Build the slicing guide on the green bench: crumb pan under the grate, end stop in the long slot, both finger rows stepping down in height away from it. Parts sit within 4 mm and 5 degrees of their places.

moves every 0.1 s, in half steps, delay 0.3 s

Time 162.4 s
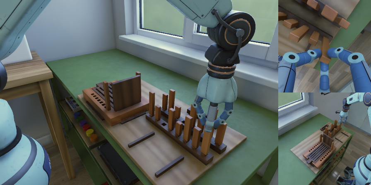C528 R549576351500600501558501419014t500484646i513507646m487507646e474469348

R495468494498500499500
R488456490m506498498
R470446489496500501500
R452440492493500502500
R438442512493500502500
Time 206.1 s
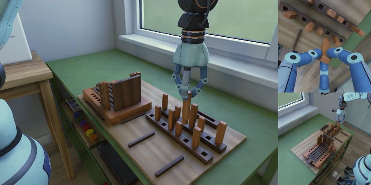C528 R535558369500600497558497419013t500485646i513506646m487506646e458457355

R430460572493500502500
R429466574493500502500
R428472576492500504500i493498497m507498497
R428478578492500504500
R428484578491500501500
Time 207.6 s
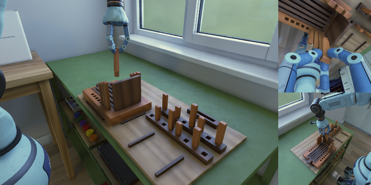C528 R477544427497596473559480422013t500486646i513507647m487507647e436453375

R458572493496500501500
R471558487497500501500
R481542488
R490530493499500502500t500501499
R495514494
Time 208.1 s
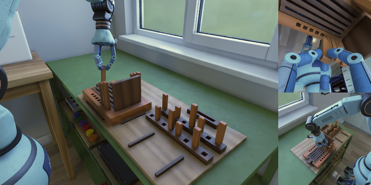C528 R461564433495594466558475423013t500486646i513507646m487507647e436459386

hold
R500500500500500500500
hold
hold
R504506495499500497500
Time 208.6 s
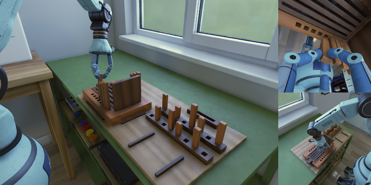C528 R458571431494594465559475423013t500486645i513507646m487507647e437460388

R505512489t500501500
R504514493498502499500
R501510503
R501506511503500499500
R501504511507498498500
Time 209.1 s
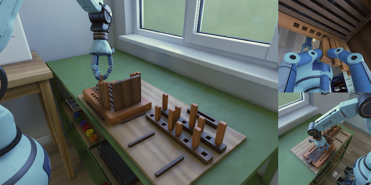C528 R459572430495593465558474423013t500486645i513507646m487507647e437460389

R497500495516500496500
R494498477526500496500
R494502465535500494500
R492508458535500494500
R493516462528500496500m507499497
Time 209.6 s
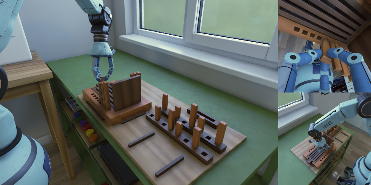C528 R459574431496595470558477421013t500485646i513507646m487507647e437459387

R494524473520500498500
R498516487509500499500m508499497
hold
Rt500502499i494497498m505497498
hold
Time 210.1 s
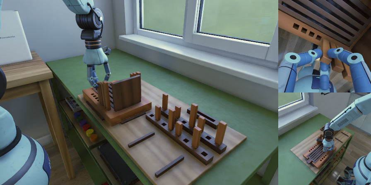C528 R458578422501600497557497418013t500486646i513507646m487507646e432450372

Ri496498498m504498498
Rt500501500i498500499m502500499
R500500500t500499500i501501500m499501500
Rt500496500i503502500m498502500
Rt500494500i504503500m496503500
Rt500492501i507506500m493505500
Ri506504500m494504500
Ri504503500
R500496500t500498500m499501500
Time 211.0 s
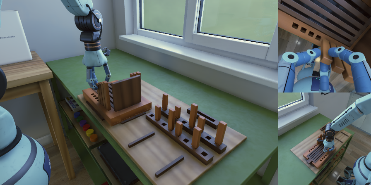C528 R458578422501600497557497418020t500482646i516508646m484508646e432450372

R500488500m500501500
R503472499
R504452499
R513440493
R534440485
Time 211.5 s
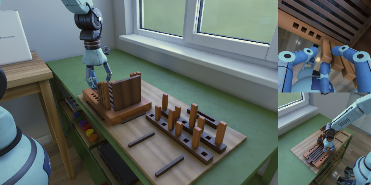C528 R458577421501600497557497418032t500477646i521512646m479512646e432450371

R557446478
R578462472500500500500
R592480466502500501500
R597494463
R593502464
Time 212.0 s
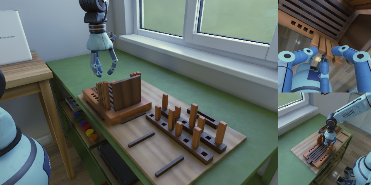C528 R467561418501600498557498418032t500476646i521512646m479512646e429446362

R586506466
R579508468
R570510469
R566514470501498498500
R575520467
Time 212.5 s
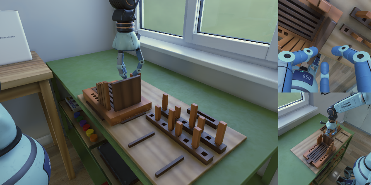C528 R492560408500600499557499418032t500476646i521512646m479512646e437448362

R585522461
R590522459
R591524457501500498500
R591524457503500499500
R592524459
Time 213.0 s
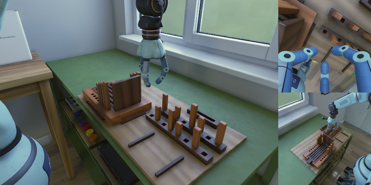C528 R511564400500600500558500418032t500476646i521512646m479512646e449454364

R587524462
R578524463
R566522470
R549526477
R526534489
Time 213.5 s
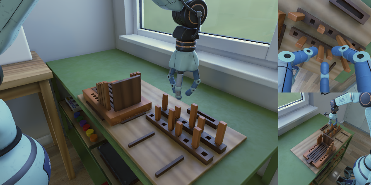C528 R539571387500600501558501418032t500476646i521512646m479512646e466465363

R509536497
R502528501
R500518500
R498508499
hold
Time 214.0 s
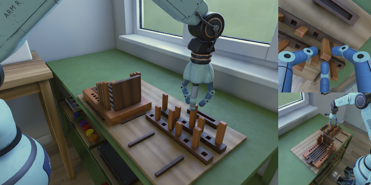C528 R548580383500600501558500419032t500476646i521512646m479512646e475473362

hold
R500498500502500501500t500503500i497498500m503498500
Rt500504500i491495500m508495500
Rt500504500i496498500m504498500
R500502500t500504500i496497500m504498500
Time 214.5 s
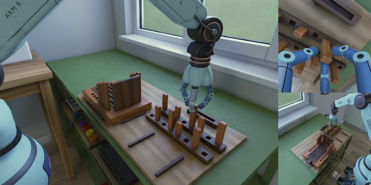C528 R548581383501600501558500419032t500476646i521512646m479512646e475474362

Rt500504500i497498500m503498500
Rt500504500
Rt500501500i497499499m503498499
Rt500503498i494497497m505497497
R500498500
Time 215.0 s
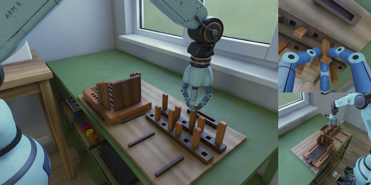C528 R548581383500600502558501418019t500482646i515508647m485509647e476474362

R500490500t500504498i494497497m506497497
R500482500m506498498
R500472506t500503500
R502464515497500501500
R502462534495500503500
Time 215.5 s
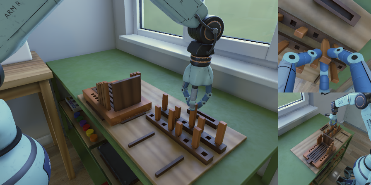C528 R548580383500600501558501419014t500485645i513507646m487507646e475474362

R502464555493500502500i494498498
R498464575491500501500
R492464587491500501500
R482468593489500501500
R470478591489500501500
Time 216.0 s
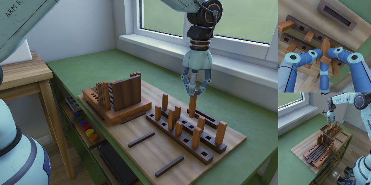C528 R548570393499600498558498419013t500485646i513507646m487507646e473473365

R456490589491500501500
R444496585491500501500
R436500579491500503500
R433500576491500503500
R430498577489500501500
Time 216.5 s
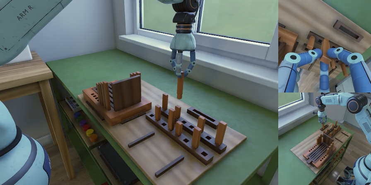C528 R541564415498599489558492419013t500485646i513507646m487507646e471477378

R431496575489500501500
R430494572491500501500
R428492572491500503500
R427492567491500503500
R424498564491500501500
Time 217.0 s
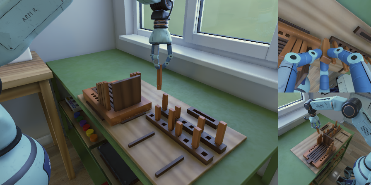C528 R520563438497598478558484420013t500485646i513507646m487507646e464480391

R422510549491500501500
R424520531491500503500
R438530510493500502500i493499497
R455534497495500503500
R471530491
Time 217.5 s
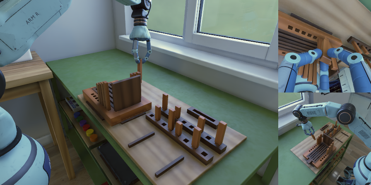C528 R499563454495595469559478422013t500485646i513507646m487507646e456484402

R485522493497502501500m507498497
R495512496
hold
Rm507499497
hold
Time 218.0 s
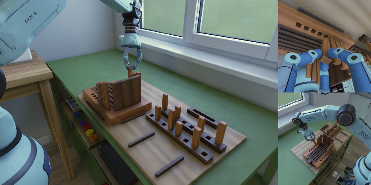C528 R489571453494594465559475423013t500486646i513507646m487507646e452483404

R501500498
R502506492504498501500
R504514487508496502500
R505512491508496502500
R502510501
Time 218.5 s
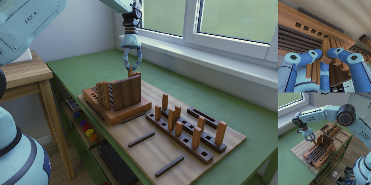C528 R490571453494594466559476423013t500486646i513507646m487507646e452483404

R501508511502500501500
R500504513504500499500t500502499
R499500496516500496500
R496498478528500496500
R492502464535500494500
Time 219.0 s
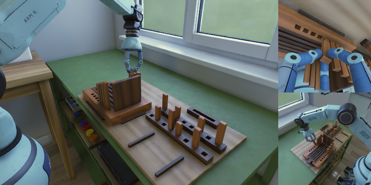C528 R490574453493595470560480423013t500486646i513507646m487507646e453482403

R492508458535500494500
R493516462528500496500m506499498
R496524472520500498500
R498516485
hold
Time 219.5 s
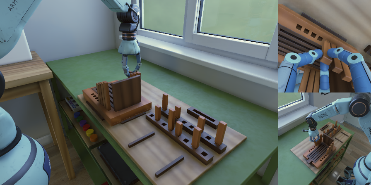C528 R489576446498600496560499420013t500486646i513507646m487507646e449467390

R498502499500500500500i495497497m506497497
hold
Ri495498498
Ri496499498m504499498
Rt500501500i498500500m501500500
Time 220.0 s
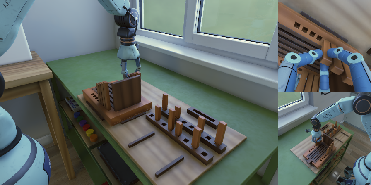C528 R489578443499600503560503420012t500487646i513506646m487506646e448464386

R499500502t500499500i501501500m499501500
Rt500497500i503502500m497502500
R500500500t500494500i504503500m496503500
Rt500492500i507505500m493505500
Rt500493501i505504501
Rm497503501
R500494500
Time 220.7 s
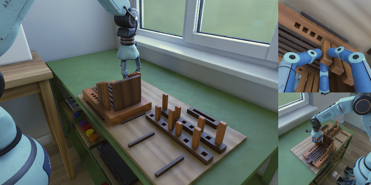C528 R489578443498600503560503420016t500485646i515507646m485507646e448464386

R500486500t500499500i501501500
R503472499
R503452499
R507438490
R516434474
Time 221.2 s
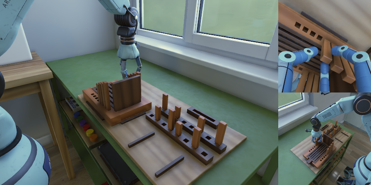C528 R489577443498600503560503420031t500477647i520511647m479512647e448463385

R529442453
R541458433498502499500
R549478421
R553494416
R553506416
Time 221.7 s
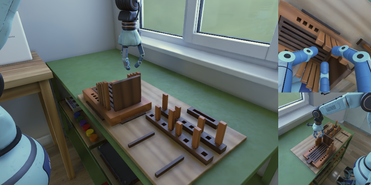C528 R492562437499600503560503420032t500476646i521512647m479512647e445457377

R549516421
R547526422498502499500
R547534422
R548536420
R550538419499500497500
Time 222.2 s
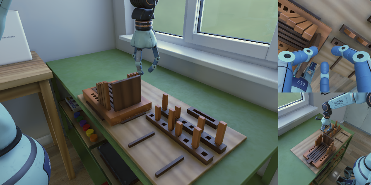C528 R507560415499600503559503420032t500476646i521512647m479512647e447455368

R549538421
R544536426
R539534435
R534532445499502497500
R524532461
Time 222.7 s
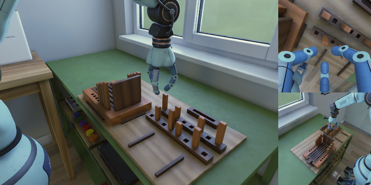C528 R520570393500600502559502419032t500476646i521512647m479512647e456458363

R512536481498500499500
R504536495
R500528500
R499516502
hold
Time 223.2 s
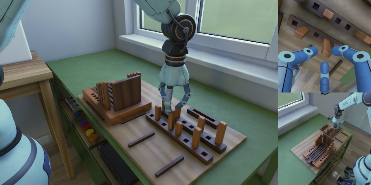C528 R528579381500600502558501418032t500476646i521512647m479512647e464462360

hold
R500500500
hold
Rt500505500i496498500m505497499
R501500498
R501498498t500505500i496498500m505497500
R500500500t500505500i496498500m504498500
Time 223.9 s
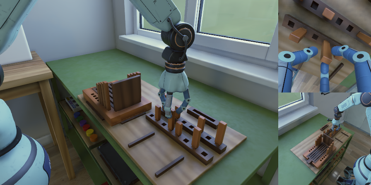C528 R528584380500600501558501419032t500476646i521512647m479512647e466464361

Rt500505500i496498500m504498500
Ri496498500
Rt500503499i496497498m505497498
Rt500503498i494497497m506496497
Rt500504498i494497497m507496497
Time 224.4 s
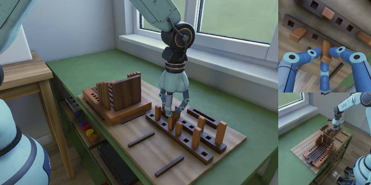C528 R528584380500600501558501419018t500484646i516509647m486508647e466464361

R501496498
R501488498m506498498
R497474501498500499500
R494458505
R486444510496500501500
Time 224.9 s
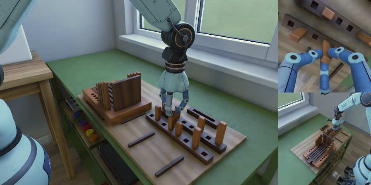C528 R528584380500600501558501419013t500486646i514507646m488506646e465464361

R469434520494500500500
R455430532493500502500
R444430539491500501500
R440432546491500503500
R439434550491500503500
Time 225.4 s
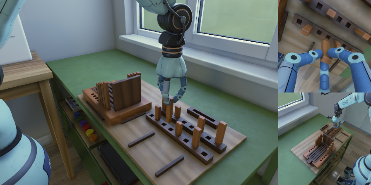C528 R525571382501600498558498419013t500487646i514507646m488507646e458458361

R438436552491500503500
R437440556491500501500
R437446560491502501500
R436454566492502504500
R433466569492500504500
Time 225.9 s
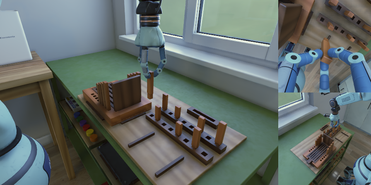C528 R508553395499599490558492419013t500487646i514507646m488507646e443450361

R433480574491500503500
R433496576491500503500m507499497
R435514576492500504500
R435528574493500502500
R435542570493500502500
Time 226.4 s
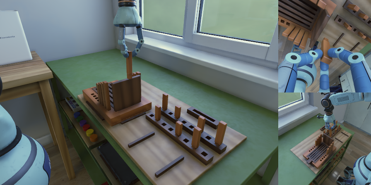C528 R491542411498598482558487420013t500487646i514507646m488507646e436449365

R437552562493500502500
R438562552492500504500
R440570538492500504500
R444572520493500502500
R453568502494500500500
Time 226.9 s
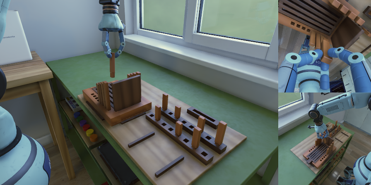C528 R471550432496596473558480421013t500487646i514507646m488507646e436454379

R463562491496500501500
R474548488497500501500
R486534491497500501500
R494520494t500501500i493499498m507497497
R497508497
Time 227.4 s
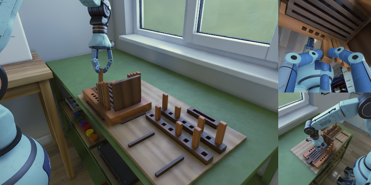C528 R457569436495594466559475423013t500487646i514507646m488507646e436461390

hold
hold
Ri494499498m506498497
R501504498500502500500i495499498
R500510492501502498500m505499497
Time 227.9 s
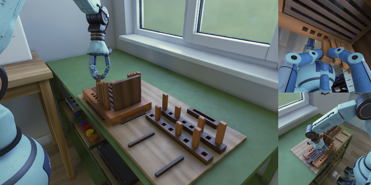C528 R455574435495594465559475423013t500486646i514508647m488507646e436462392

R501514490501502496500t500501500
R503512499m505499498
R502510507t500501499i494498497m506498497
R502506513504500501500i494499498
R500502506511500499500i495499498m506498498
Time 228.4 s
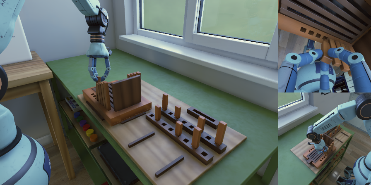C528 R455576433496594466557474422013t500486646i514508647m488507646e436462391

R497498489522500496500t500502499i494499497
R494500473531500495500i493498497m507498497
R494504465535500494500
R494512465533500494500i494498497
R493522469525500495500i494499498
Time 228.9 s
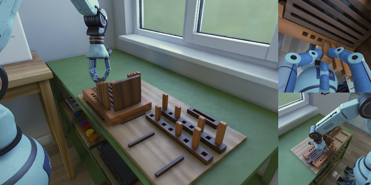C528 R455577433497597477557483420013t500486646i514508646m488506646e435460389

R494522477515500498500m506499498
hold
R499502497
R500502500
hold
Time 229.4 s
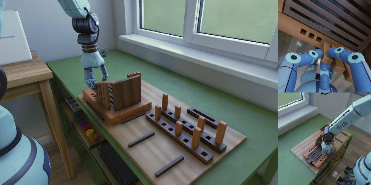C528 R454581426501600500556499417012t500487645i514507646m488506646e432452376

Rt500501500i496499499m504500499
R500500500t501500500i499500500m501500500
Rt500498500i502501500m498501500
Rt500495500i503502500m496502500
Rt500491501i507505500m492505500
Rt500492501m492505500
Rt500494501i503503500
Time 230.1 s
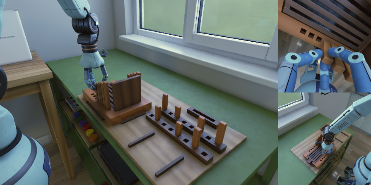C528 R454581426501600500556499417014t500487646i515508647m487506646e432451375

Rm498502500
R500492500
R500482500t500499500
R503464499
R505446497
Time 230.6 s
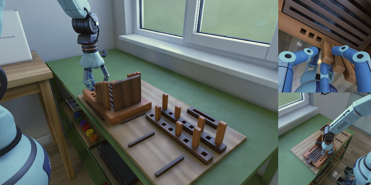C528 R454581426501600499556499417032t500477647i521512647m479512646e432451375

R521438486
R542440473
R562450461
R576464450
R583480448
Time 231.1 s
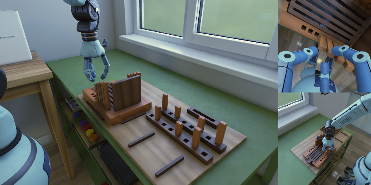C528 R456570425501600500556499417032t500476647i521512647m479512646e429448367

R586490445
R586496445
R589500444
R589506444500498500500
R588514445
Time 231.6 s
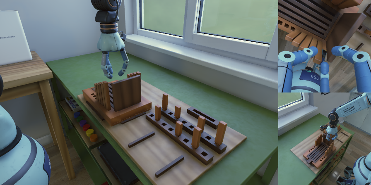C528 R479561410501600500556500417032t500476647i521512647m479512646e430446360

R590518446
R590520446
R589520448
R589520450
R589520450
